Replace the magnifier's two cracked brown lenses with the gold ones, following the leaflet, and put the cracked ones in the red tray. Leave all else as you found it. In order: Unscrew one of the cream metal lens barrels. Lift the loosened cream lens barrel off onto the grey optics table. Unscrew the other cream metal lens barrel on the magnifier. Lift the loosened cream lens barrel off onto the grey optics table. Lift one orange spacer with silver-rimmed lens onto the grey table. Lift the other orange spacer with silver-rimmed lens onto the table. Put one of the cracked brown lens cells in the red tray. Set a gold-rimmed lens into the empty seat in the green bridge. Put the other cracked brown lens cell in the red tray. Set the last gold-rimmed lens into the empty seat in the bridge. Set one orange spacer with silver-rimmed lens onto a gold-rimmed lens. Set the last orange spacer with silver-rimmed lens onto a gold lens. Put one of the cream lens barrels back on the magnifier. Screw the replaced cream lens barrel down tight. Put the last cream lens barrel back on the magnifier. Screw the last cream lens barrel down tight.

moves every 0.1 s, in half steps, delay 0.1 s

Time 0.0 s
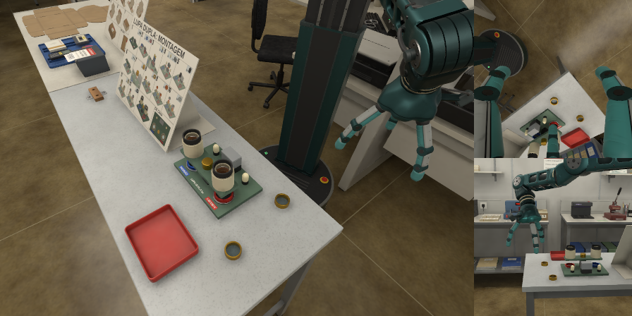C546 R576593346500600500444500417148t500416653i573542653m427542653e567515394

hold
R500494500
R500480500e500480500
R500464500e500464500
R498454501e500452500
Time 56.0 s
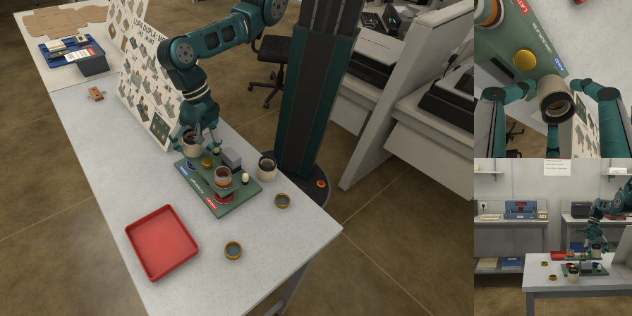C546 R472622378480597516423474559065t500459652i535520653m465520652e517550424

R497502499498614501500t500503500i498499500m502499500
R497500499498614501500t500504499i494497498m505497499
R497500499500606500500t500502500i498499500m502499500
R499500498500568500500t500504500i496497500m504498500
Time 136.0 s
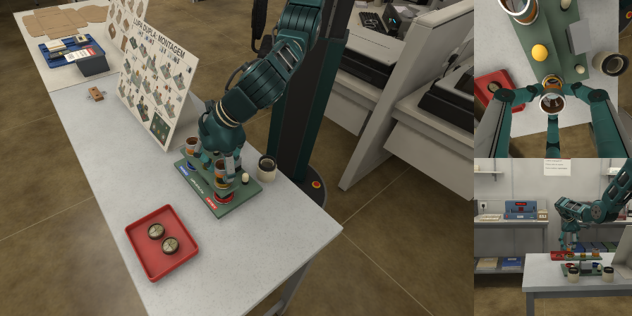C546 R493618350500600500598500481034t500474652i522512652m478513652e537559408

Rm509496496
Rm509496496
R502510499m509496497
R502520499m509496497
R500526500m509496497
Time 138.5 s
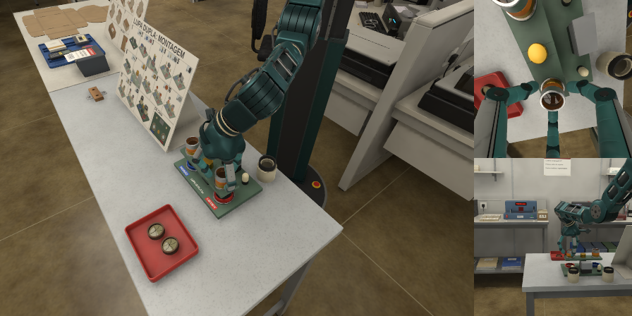C546 R493621350500600500598500481062t500459652i534520652m466519652e537559408

R512442508501504497500
R524460517500508496500
R543490528499512492500
R561516541498518490500
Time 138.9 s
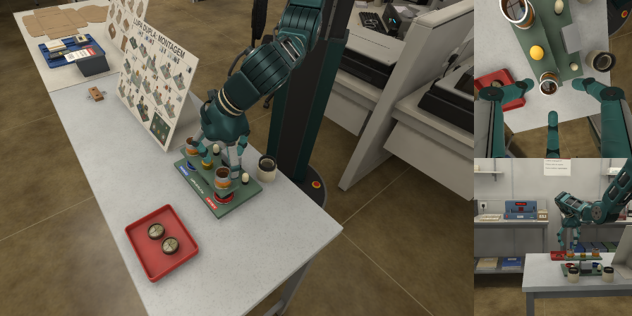C546 R497610353502600499597498477072t500456652i538522652m462522652e539562411

R573534551498522488500m500500501
R579540553495522487500
R573540551495520487500
R562534544498518488500
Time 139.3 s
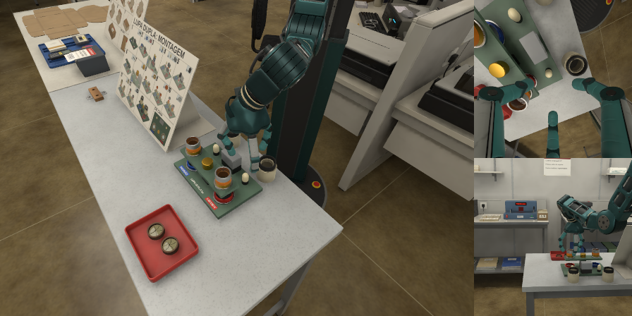C546 R513618364510599495592489463072t500456652i538522652m461522653e546570423

R547526533498514490500
R531518520498510494500
R517510511499506496500
R508504503
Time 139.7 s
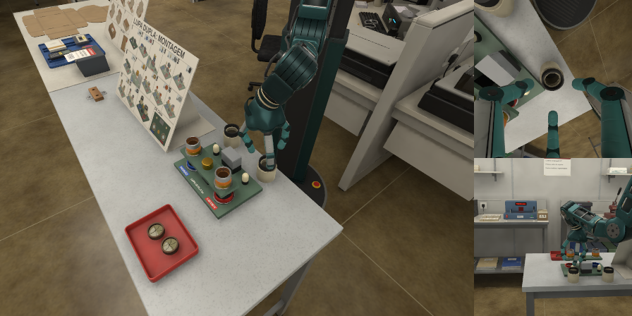C546 R522623370514599492587483454072t500456652i538522652m462522653e549573429

hold
hold
hold
R498508501i499499500m502499499
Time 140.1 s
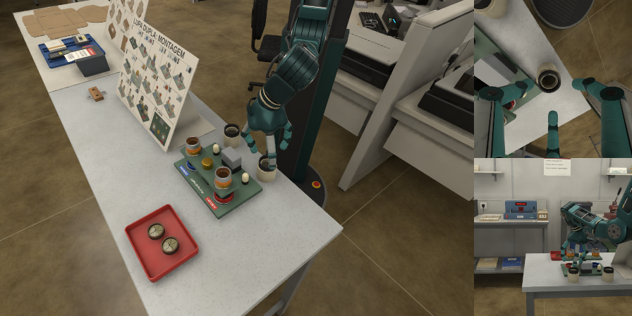C546 R523623370515598492587483454072t500456652i538522652m462522653e549573429

R499520503t500505499i494496499m507496498
R500540506t500502501i499499501m502499500
R500554506t500504500i496497500m504497500
R501560504t500500501i501500501m498501501
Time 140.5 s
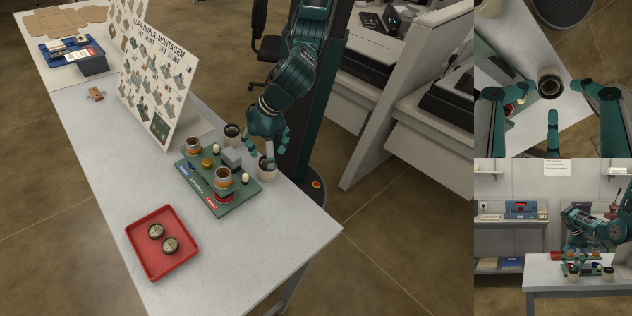C546 R523631371515598492587483454065t500459652i535520652m465520652e549573430

R501556502t500502500i498499500m501499500
R500540500t500503500i497498500m503498500
R500524500t500508498i490494497m510494497
R500510500t500502500i497498500m502499500
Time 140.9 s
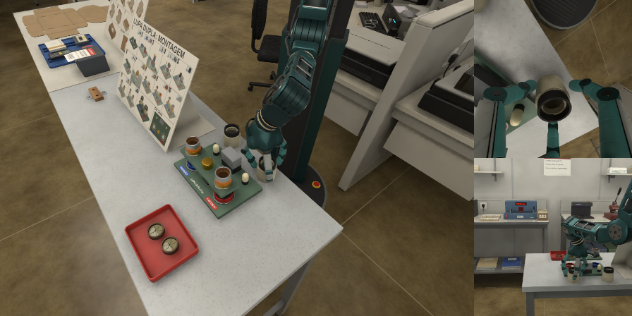C546 R523640371515598492587483454056t500463652i531518652m469518652e549573430

Rt500499501i502501501m497501501
Rt500497501i505503501
Rt500505499i494497499m506496499
Rt500512496i485491495m515491495
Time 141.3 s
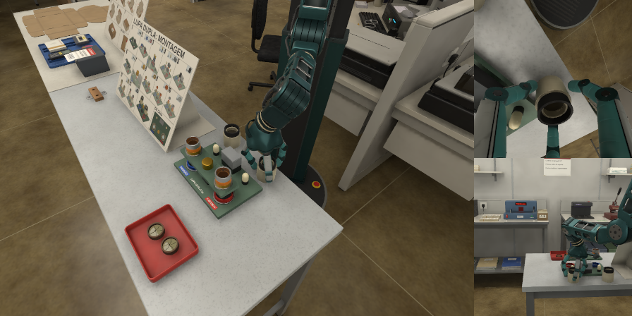C546 R523640371515598492587483454057t500463652i532518652m469518652e549573430

Rt500502500i499500500m501499500
Rt500502500i499499500m502499500
Rt500508498i491495497m510494497
Rt500514496i483490494m518489493
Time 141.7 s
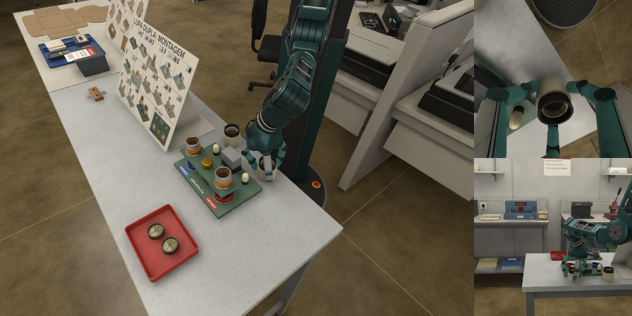C546 R523640371515599492587483454051t500465652i528516652m471517652e549573430

Rt500515495i482490493m520489492
Rt500515495
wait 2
R500490500
R500476500
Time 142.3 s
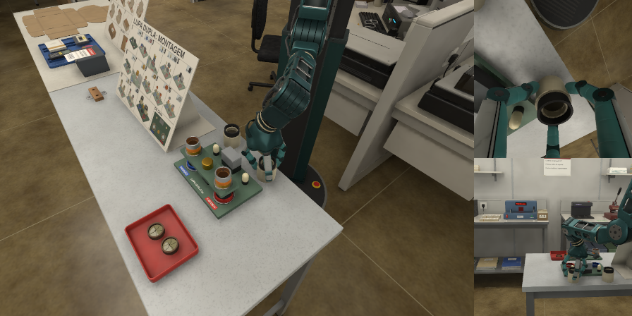C546 R523640371515599492587483454049t500466652i527516651m472516652e549573430

R499456498500498500500
R497436497500496500500
R489416494500490500500
R482406488502484499500
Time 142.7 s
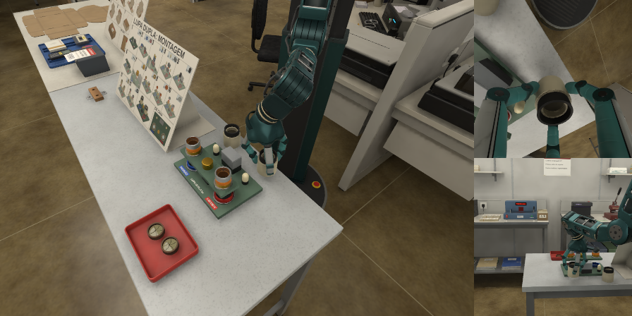C546 R522629371515599492588483456049t500466652i527516651m472516652e549573430

R470412477502472499500
R456426470501458502500
R447448463501448502500
R444470460501444502500
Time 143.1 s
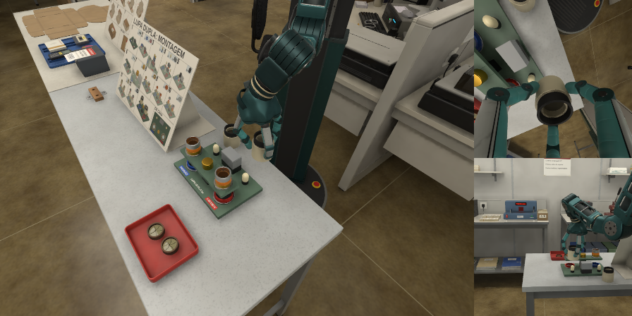C546 R513610364516599498597484484049t500466652i527516651m472516652e544569422

R442488460500444500500
R442500460498444501500
R442504462499444503500
R448504465499448503500
